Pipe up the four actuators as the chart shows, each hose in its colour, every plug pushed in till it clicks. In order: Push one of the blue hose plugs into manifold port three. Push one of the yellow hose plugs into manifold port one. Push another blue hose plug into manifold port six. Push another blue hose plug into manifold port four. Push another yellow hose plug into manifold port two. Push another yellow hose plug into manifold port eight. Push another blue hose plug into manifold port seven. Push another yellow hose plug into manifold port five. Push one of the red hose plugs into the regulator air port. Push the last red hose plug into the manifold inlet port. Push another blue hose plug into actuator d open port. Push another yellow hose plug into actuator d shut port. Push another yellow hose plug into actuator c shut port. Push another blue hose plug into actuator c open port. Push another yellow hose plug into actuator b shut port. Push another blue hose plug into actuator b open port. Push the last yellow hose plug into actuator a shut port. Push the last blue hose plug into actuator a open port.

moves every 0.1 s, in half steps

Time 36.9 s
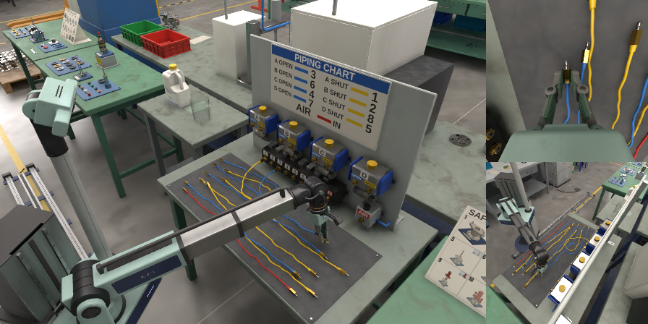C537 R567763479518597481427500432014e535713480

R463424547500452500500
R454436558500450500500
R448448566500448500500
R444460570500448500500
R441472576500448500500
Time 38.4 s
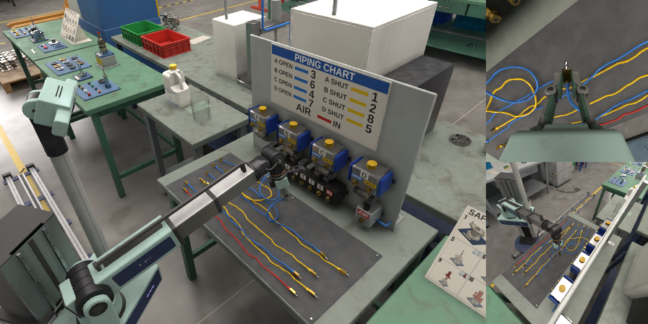C537 R535751523527596506522500402014e501701505

R474514593502448501500
R493520593500448500500
R519528586500448500500
R541534579500450500500
R559536570503456500500
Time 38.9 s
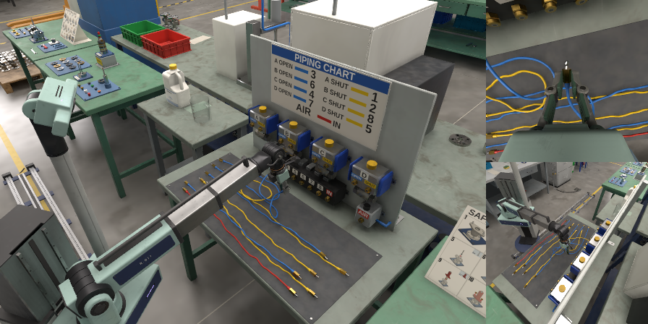C537 R537755541523596514554500416014e503705517

R565536562503464500500
R558532552501476498500
R548526543
R531518526
R517510514
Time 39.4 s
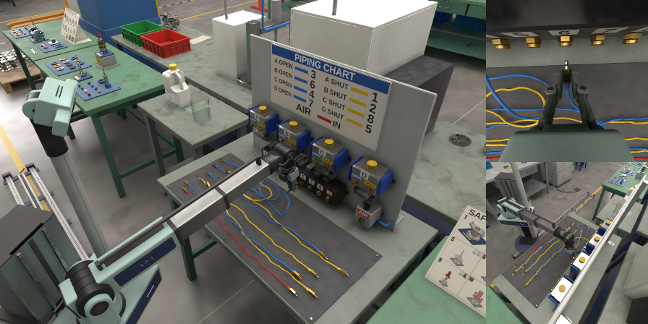C537 R547761549521596517565500424014e515709524

hold
hold
hold
hold
hold
R506500505
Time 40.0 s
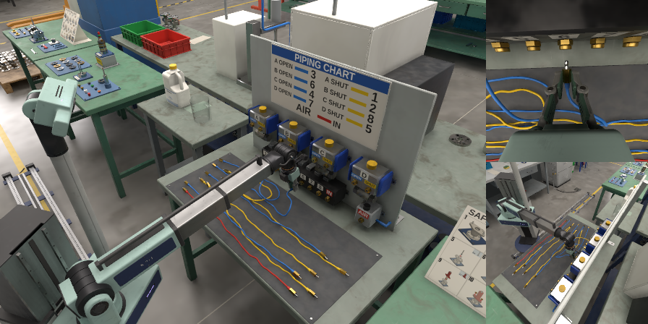C537 R547761550521596518565500424014e515710525

R512498510500500503500
R516498516
R520500517
R518500515
R518500515
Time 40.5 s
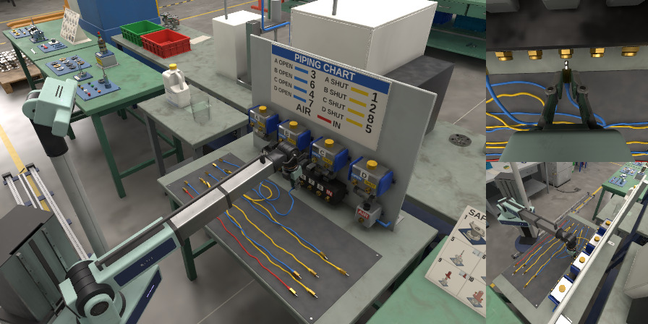C537 R550761552520596518565501424014e519710527

R517500514
R515500513501500498500
R514500512
hold
R508500506
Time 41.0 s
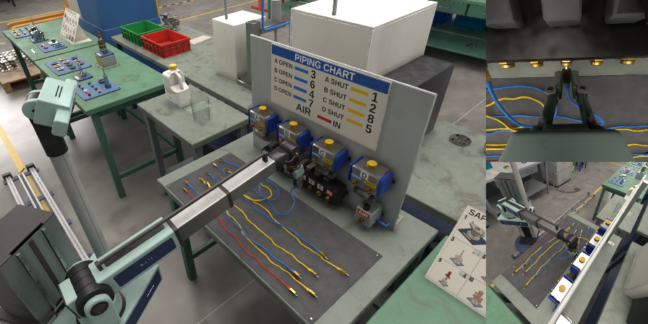C537 R552761554520596518565501424014e521710529

hold
hold
R511500509
R515500513503500497500
R518500515
R520500517
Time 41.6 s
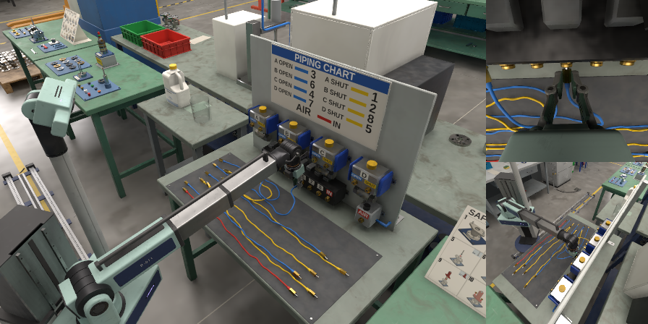C537 R553761554520597517565501424014e522710530

hold
hold
hold
R508500506
R502500501501502498500
R498500499
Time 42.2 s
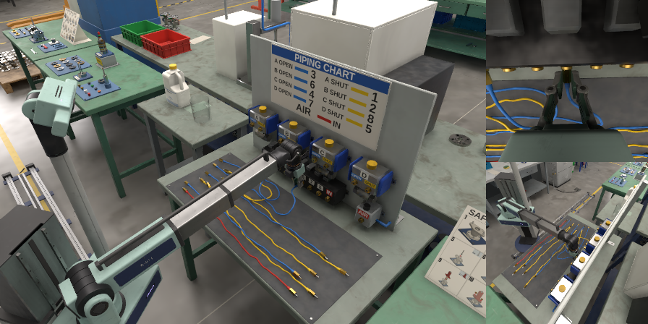C537 R553761555519597517565501424014e522710530

R497500497
R495500496
hold
R495500496500500500500
hold
hold
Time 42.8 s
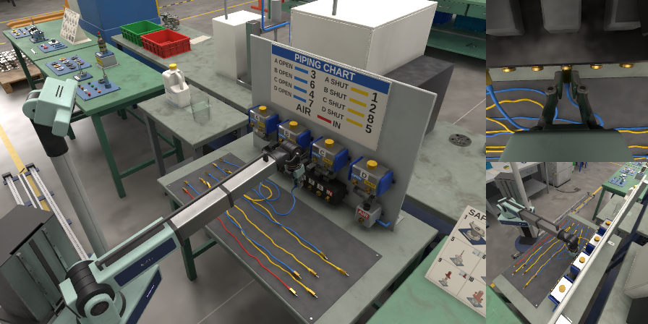C537 R553761555520596518564501423014e522710529

R495500496499500502513
hold
hold
hold
R500496500
R494480495
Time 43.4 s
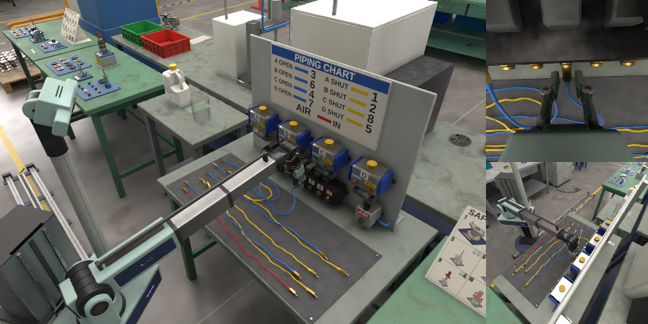C537 R552761554520596518564501423027e521710529

R488460490500502500500
R478438479500510500500
R472424468500520500500
R477426449500532500500
R485438430500542500500
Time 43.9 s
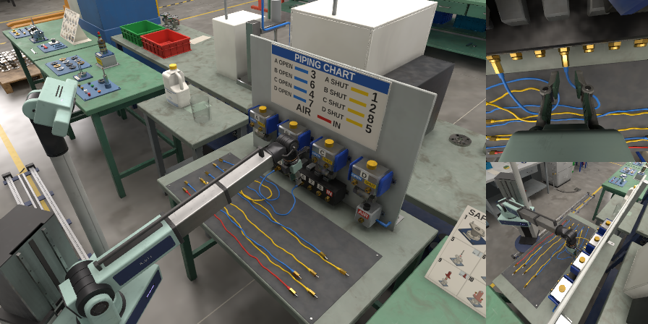C537 R549750550521596516558501418028e517700526

R500458413500548500500
R510474404500552500500
R518486400500552500500
R524492397500554500500
R525496398499552502500
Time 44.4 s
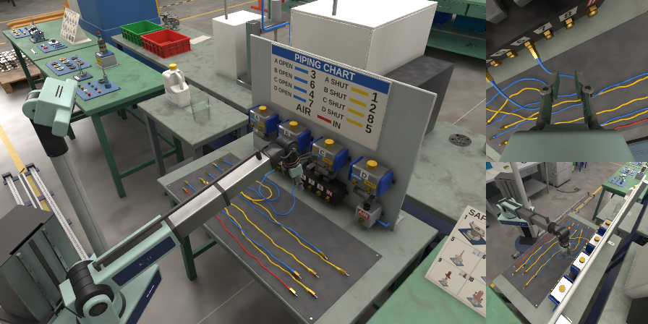C537 R550744532525596508527501404027e516695514

R526498397497554500500
R525502398497552500500
R524502397498554499500
R525502396500552500500
R525502396500552500500
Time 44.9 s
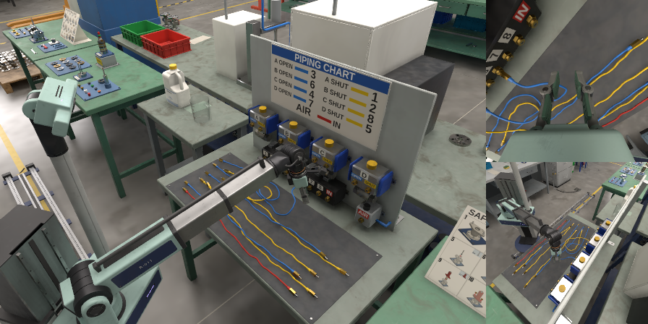C537 R555744512526596498492500400027e519695501

R526504397500552500500
R525506398500552500500
R525506398499554502500
R525506398499554502500
R525510398499554502500
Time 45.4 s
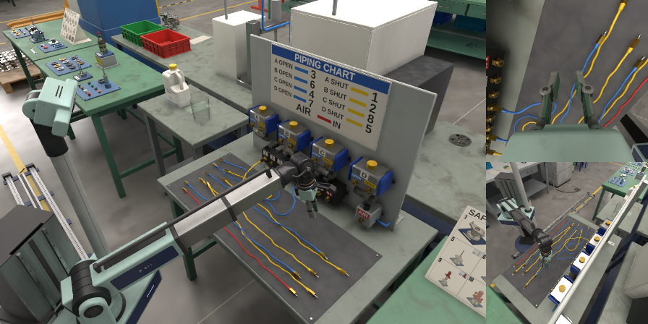C537 R560745492523597489457500410027e525696487

R525514398500552500500
R523526401500552500500
R522538406500552500500
R519554422500552500500
R516568435498550499500
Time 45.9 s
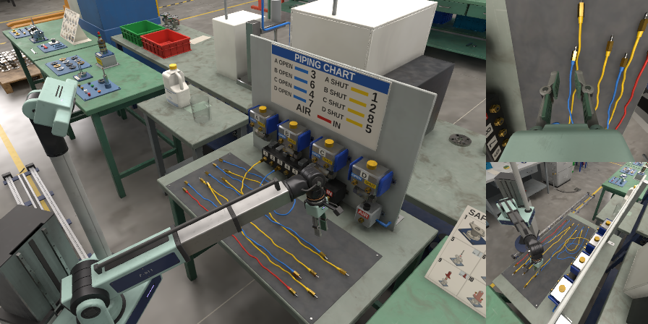C537 R564751473518597482428500430028e531701475

R510570457497540500500
R506564474499528502500
R503544487500516500500
hold
hold
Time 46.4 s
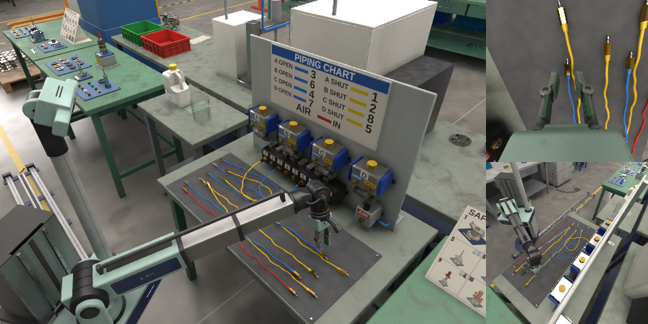C537 R566761467514597478416500445028e534710471

R500502500500500500500
hold
hold
hold
R512506492500500500472
R524514484
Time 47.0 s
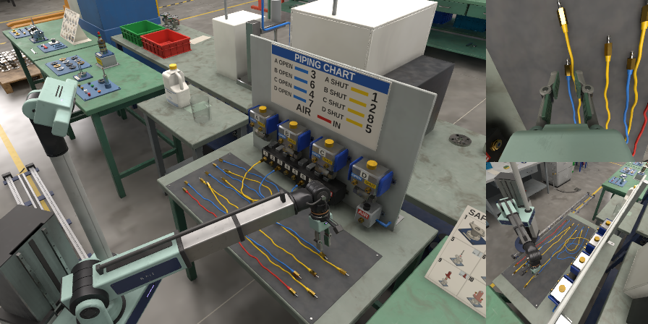C537 R566762467514597478416500445028e535710471

R539526472
R547534466500498500500
R545542468
R540544471
R525542482
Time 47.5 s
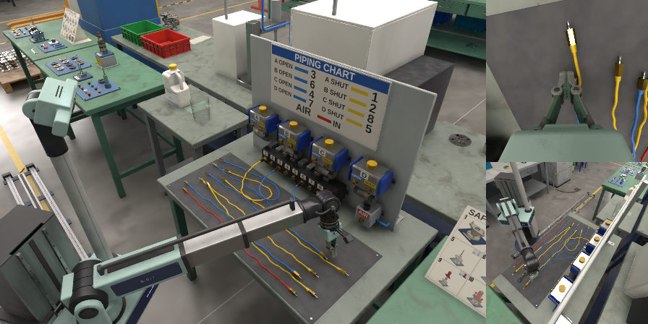C537 R574769461514597479417500445000e542716466

R513536487500500500520
R499524489
R487512487500500500530
R479504485
R475502487
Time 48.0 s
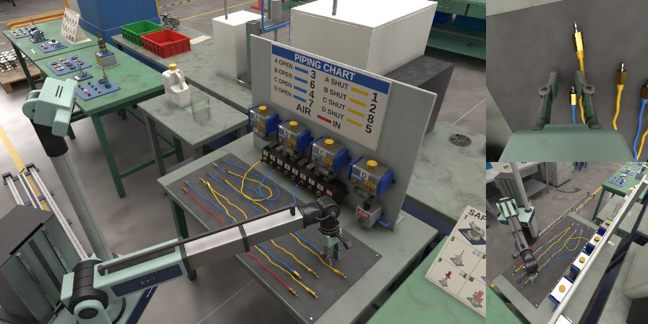C537 R574773459514597479417500445030e542720464

R474500499
R473500517
R470500535
R468500544
R471502544
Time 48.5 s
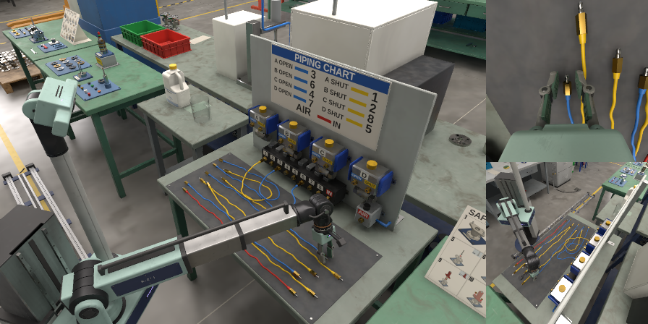C537 R569773462514597479417500445030e537720467

R475502539
R484502526
hold
hold
R497502503500500500490
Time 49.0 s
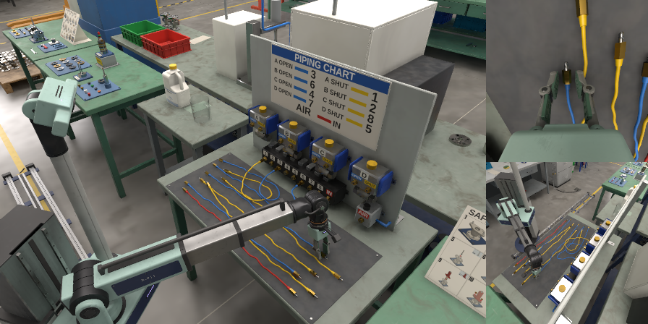C537 R566773467514597479417500445030e534720471

R499502502500500500490
R499502502500500500470
hold
hold
hold
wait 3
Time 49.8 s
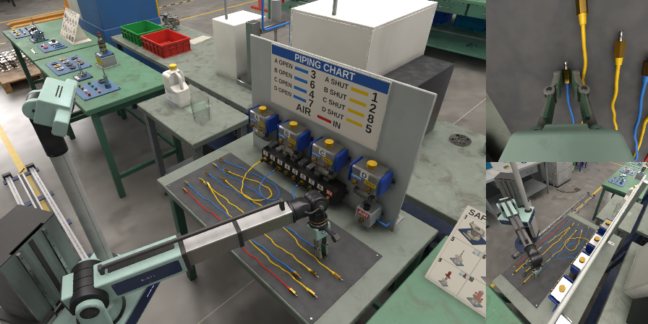C537 R565773467514597479417500445015e534720471

hold
hold
hold
R500484503
R498462506500498500500
R489436519500486500500
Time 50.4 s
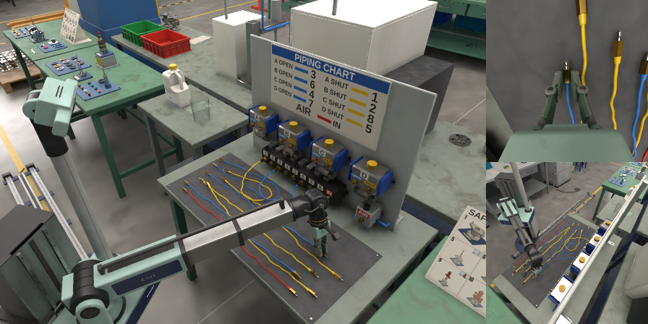C537 R565770468514597479417500444014e534719471

R477418533500472500500
R463418553500460500500
R453424568500454500500
R443438583500452500500
R440450593500450500500
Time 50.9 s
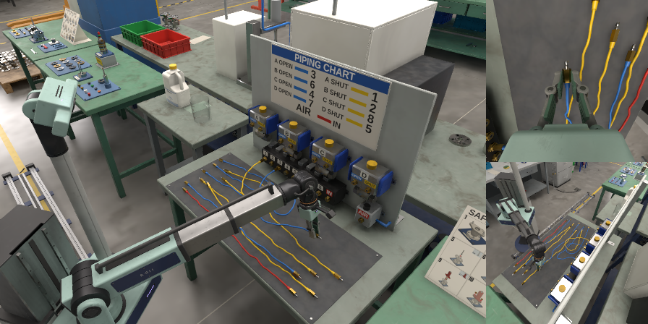C537 R557755479520597483435500424014e525706478

R436462598500450500500
R434470601500450500500
R431478604500450500500
R430486603500450500500
R430492606500450500500
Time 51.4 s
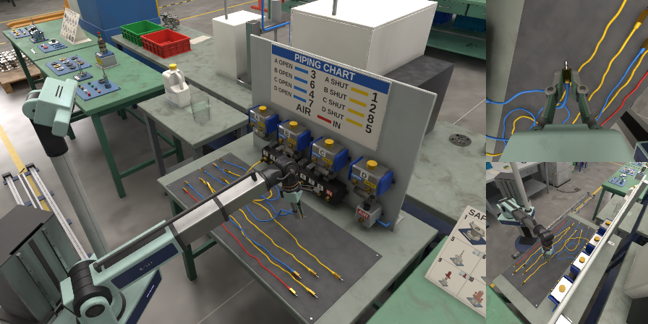C537 R545750499524596490464500407014e511701491

R430496606500450500500
R430498606500450500500
R431500604500450500500
R433500605500450500500
R434502607502450501500
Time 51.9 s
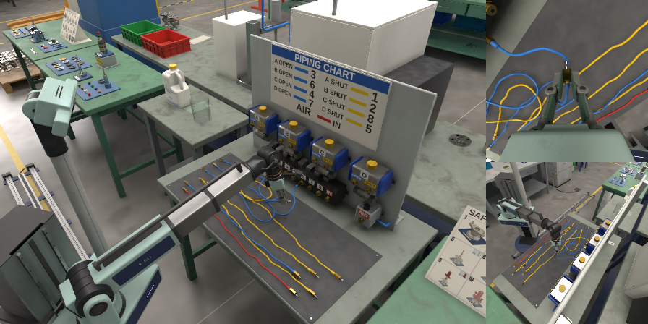C537 R531750520527596499497499400014e498701505

R436504608502450501500
R437504609502450501500
R442506613501450498500
R448508615501450498500
R458512616501450498500
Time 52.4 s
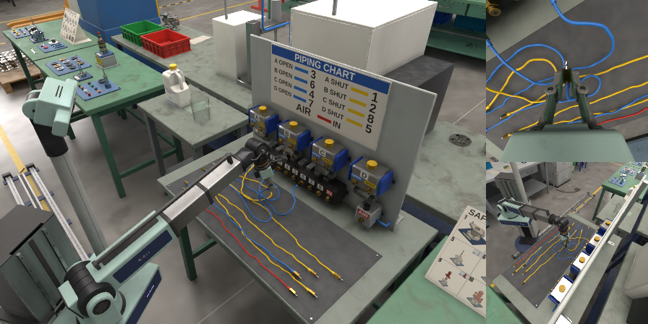C537 R520751542526596508530500405014e488701519

R472518617502450501500
R501526611502450501500
R533534601500450500500
R557538587500456500500
R566538577500466500500
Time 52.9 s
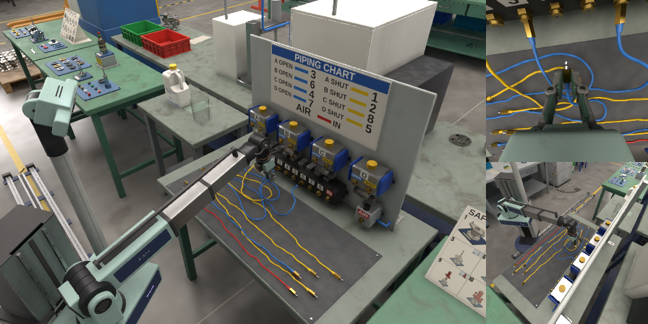C537 R523756562522596515559500419014e492705534

R561536559500478500500
R549528544
R531518526
hold
R506504505
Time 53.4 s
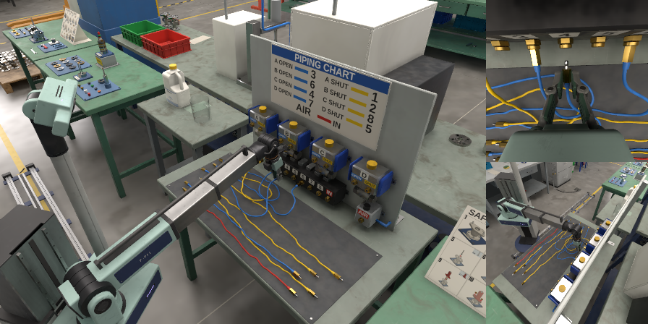C537 R531761569520596517565500424014e501710542

hold
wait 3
R506498505502502501500
R514498512
R518498515
R521500518
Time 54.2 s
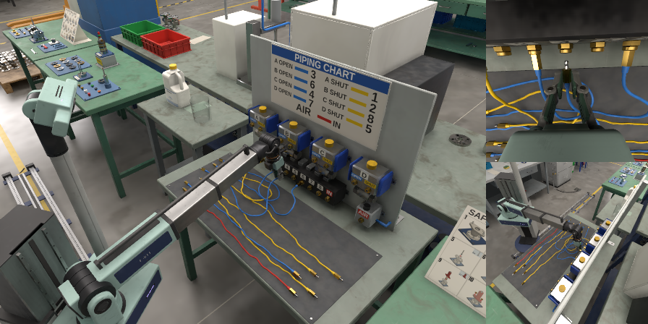C537 R532761570520596517564500423014e503710543

R520500517
R518500515
R517500514501500498500
R517500514
hold
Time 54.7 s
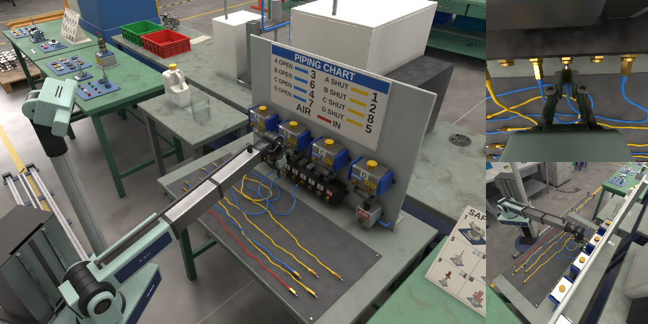C537 R535761573520596517564500423014e506710546

hold
hold
R508500506
hold
hold
R512500510503500497500
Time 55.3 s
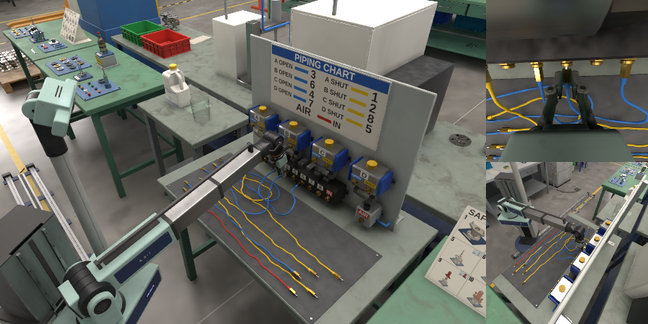C537 R536761573520596517564500423014e507710546

R515500513
R518500515504500495500
R520500517
R520500517
hold
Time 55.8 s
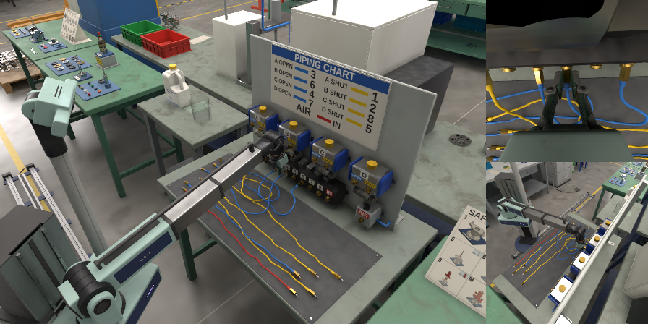C537 R537761574520596517564500423014e508710547

hold
R508500506503500497500
R503500503501500498500
R498500499
R497500497
hold
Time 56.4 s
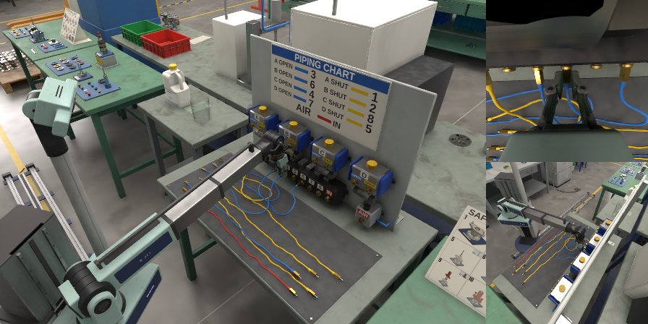C537 R537761574521596518564500423014e507710547

hold
hold
R497500497500500500513
hold
hold
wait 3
